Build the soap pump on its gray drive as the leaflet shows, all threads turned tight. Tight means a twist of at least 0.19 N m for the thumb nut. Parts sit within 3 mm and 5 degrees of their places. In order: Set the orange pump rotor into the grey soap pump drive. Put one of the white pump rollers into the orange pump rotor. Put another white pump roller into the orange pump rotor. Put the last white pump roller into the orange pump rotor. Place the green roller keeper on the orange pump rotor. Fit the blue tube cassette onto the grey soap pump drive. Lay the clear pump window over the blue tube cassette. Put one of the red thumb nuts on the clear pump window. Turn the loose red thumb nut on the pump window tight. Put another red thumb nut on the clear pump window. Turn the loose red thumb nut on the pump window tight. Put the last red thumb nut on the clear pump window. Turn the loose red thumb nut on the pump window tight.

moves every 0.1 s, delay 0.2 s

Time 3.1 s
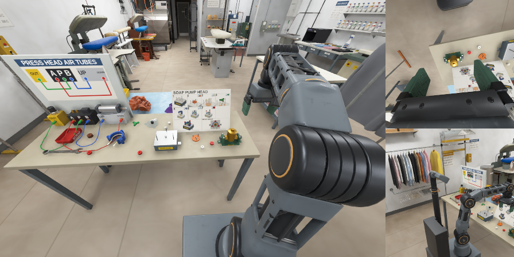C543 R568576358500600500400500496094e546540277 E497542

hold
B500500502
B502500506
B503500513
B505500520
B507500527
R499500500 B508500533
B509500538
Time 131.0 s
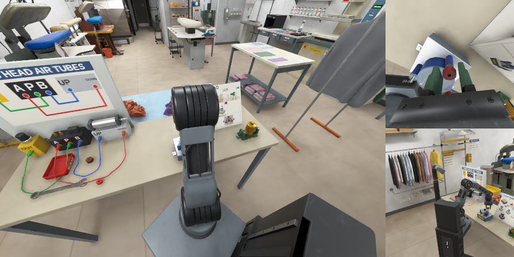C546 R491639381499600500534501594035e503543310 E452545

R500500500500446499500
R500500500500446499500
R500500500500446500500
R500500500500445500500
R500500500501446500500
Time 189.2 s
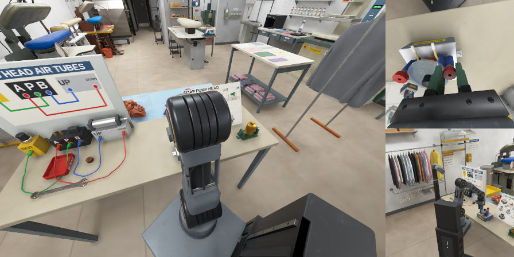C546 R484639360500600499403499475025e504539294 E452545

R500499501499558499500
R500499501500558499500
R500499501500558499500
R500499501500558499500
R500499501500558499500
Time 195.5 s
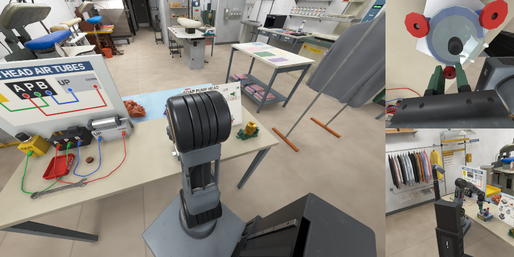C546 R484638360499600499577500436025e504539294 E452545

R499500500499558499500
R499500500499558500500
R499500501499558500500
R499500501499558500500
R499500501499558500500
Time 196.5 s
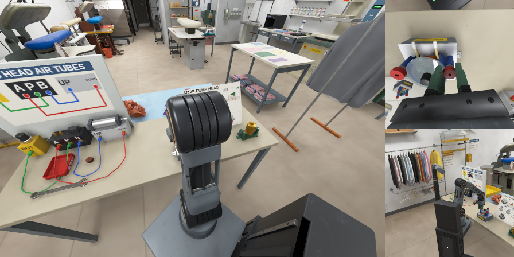C546 R484638360499600499406499465025e504539294 E452545

R500500502500558499500
R500500502500558499500
R500500501500558499500
R500500501500558500500
R500500501500558500500
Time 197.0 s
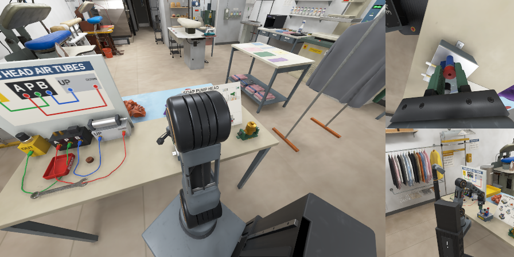C546 R484638360500600498422501563024e504539295 E452545

R500500501500558499500
R500500501500558499500
R500500501500558499500
R500500501500558499500
R500500501499558499500
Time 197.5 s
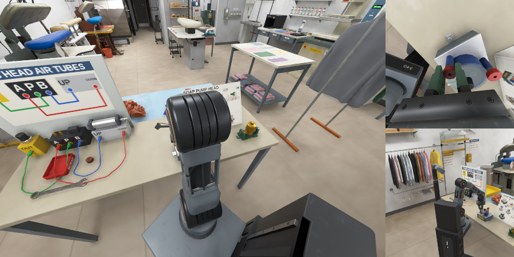C546 R484638360499600499516501599024e504539295 E452545

R500500501499554500510
R500500500500534500500
R500500500500514500500
hold
hold
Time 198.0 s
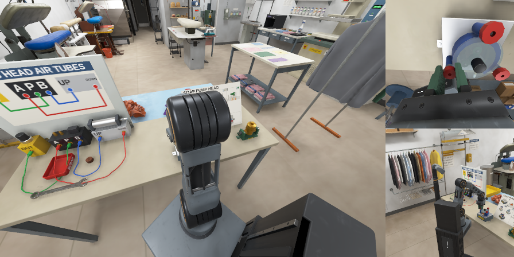C546 R484638360499600499588501547024e504539294 E452545

hold
R500500500500496500500
R500499500500478500500
R500499500500458500500
R500500500500447500500
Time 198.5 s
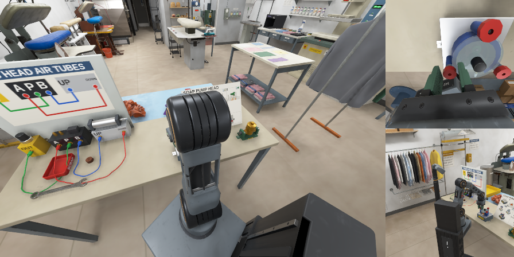C546 R484638360499600499588501547034e504539294 E452545

R500500500500445500500
R500500500500445501500
R500500500500446501500
R500500500500446500500
R500500500500446500500
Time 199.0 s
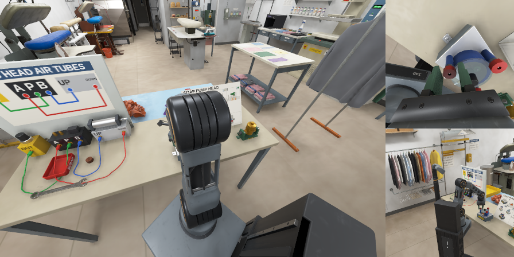C546 R484638360500600499520501598034e504539294 E452545

R500500500500446500500
R500500501500446501500
R500500500500446501500
R500500500500445501500
R500500500500445500500
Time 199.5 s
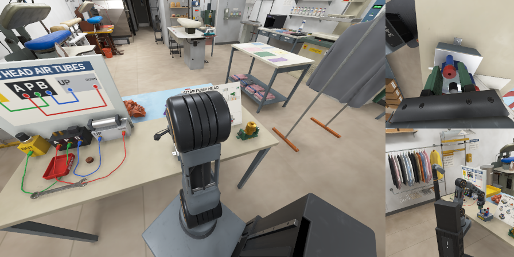C546 R484638360500600499431501572034e504539294 E452545

R500500500500446500500
R500500500500445500500
R500500500500445501500
R500500500500446501500
R500500500501446500500
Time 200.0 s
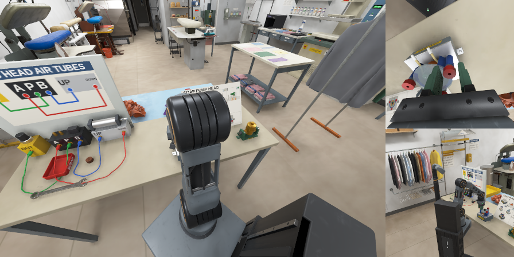C546 R484638360500600498402499482034e504539295 E452545

R500500500501446500500
R500500500500445500500
R500500500500446500500
R500500500500446501500
R500500500500445501500
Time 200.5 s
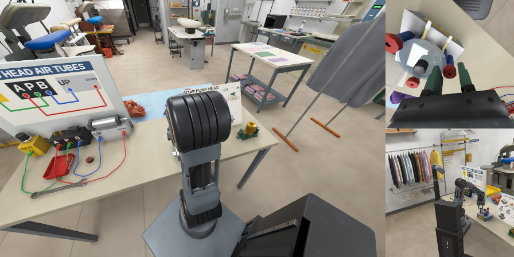C546 R484638360500600499460499408034e504539295 E452545

R501500500500449500500
R500500500500467500500
R500500500500487500500
hold
R500500500500500500480
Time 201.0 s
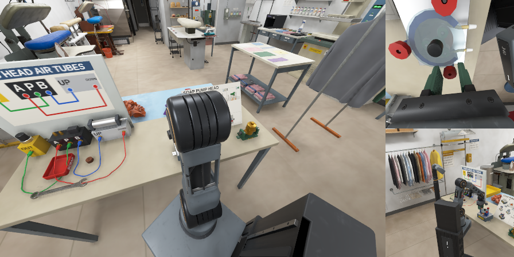C546 R484638360500600499544499410034e504539294 E452545

hold
hold
hold
hold
hold
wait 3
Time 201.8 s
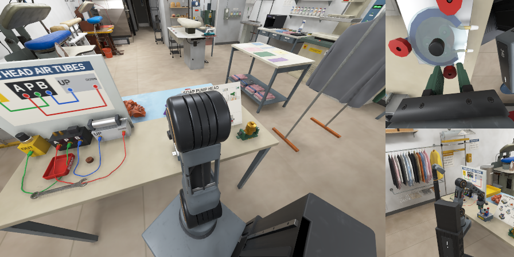C546 R484638360500600498546499411026e504539295 E452545

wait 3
R500500501500521500500
R500500501500543500500
R500500501500553499500
R500500501500553499500
R500500501500553499500
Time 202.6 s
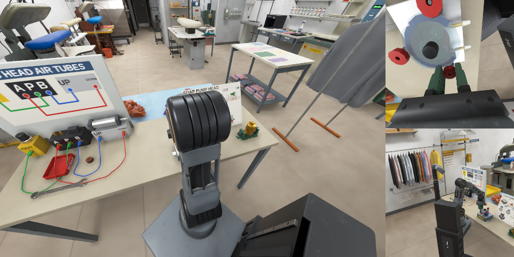C546 R484638360499600499518499402024e504539295 E452545

R500500501500553499500
R500500501500553500500
R500500501500554500500
R500499501500554500500
R500499501499553500500
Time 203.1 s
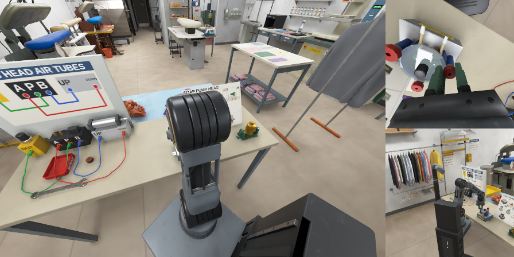C546 R484638360499600499431499428024e504539294 E452545

R500499501499553500500
R500499501500554500500
R500499501500553500500
R500499501500553499500
R500499501500553499500
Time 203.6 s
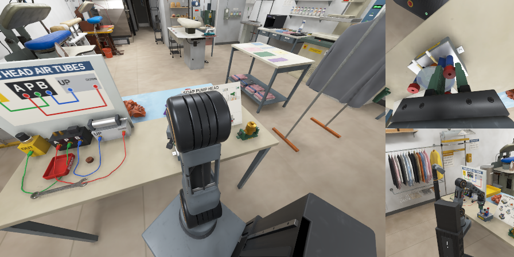C546 R484638360499600499401500516024e504539294 E452545

R500499501500553499500
R500499501499553499500
R500499501499552499500
R500499501500547499500
R500499501500540499500
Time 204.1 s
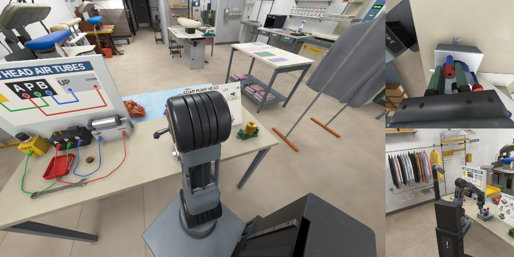C546 R484638360499600499455501589024e504539295 E452545

R500499501500536499500
R500499501499535500500
R500499501499532500500
R500499501500527500500
R500499501500516500500
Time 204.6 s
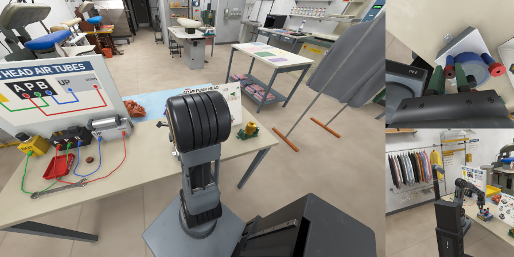C546 R484639360499600499527501596024e504539295 E452545

hold
hold
R500499501500501500510
hold
hold
hold
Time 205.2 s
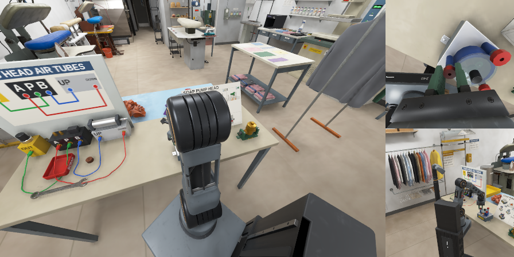C546 R484639360499600499549501587024e504539295 E452545

hold
hold
R500499499
R500491499
R500481500
R500471500
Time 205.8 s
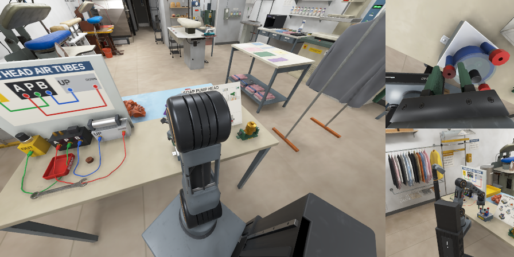C546 R484638360499600499550501587034e504539294 E452545

R500463500
R499458499
R499457498500500499526
R499461498
R498467498
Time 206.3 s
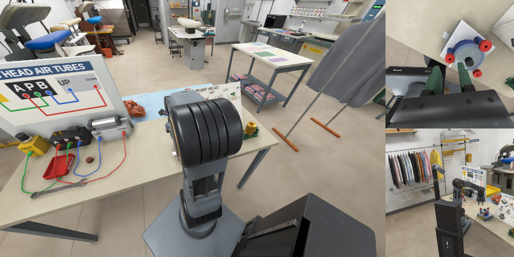C546 R484622360499600499550501587034e507538286 E452545

R498475498
R499483498
R500491499
hold
hold
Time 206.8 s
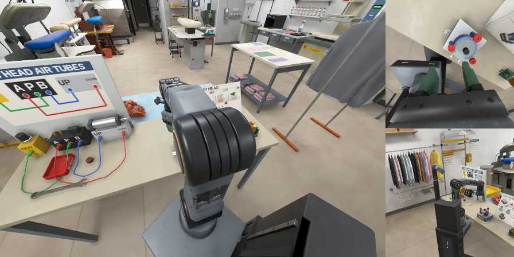C546 R483607359500600499550501587055e508538280 E452545

hold
hold
hold
hold
hold
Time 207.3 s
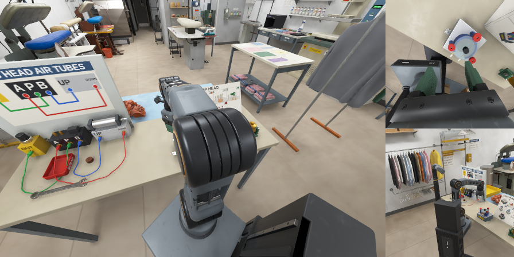C546 R483606359500600499550501587060e509538280 E452545

hold
hold
hold
hold
hold
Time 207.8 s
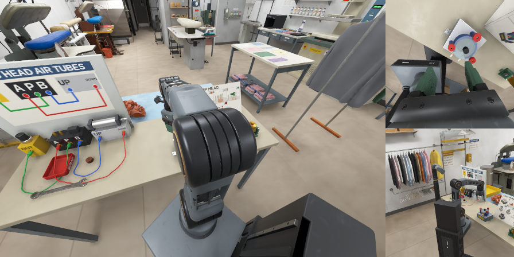C546 R483606359500600499550501587060e509538280 E452545

done
